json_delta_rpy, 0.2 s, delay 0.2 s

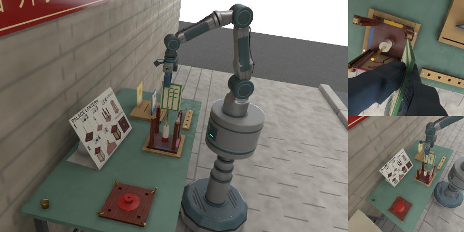R 477 -24 351, 0 -1 -100, -41 -91 1, 3. Base. Camera 839 1304 985, -26 -82 -51, -96 24 11

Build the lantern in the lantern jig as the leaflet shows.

{"arm": {"position": {"x": -1.0, "y": -0.4, "z": -16.3}, "grip": 0.00}}
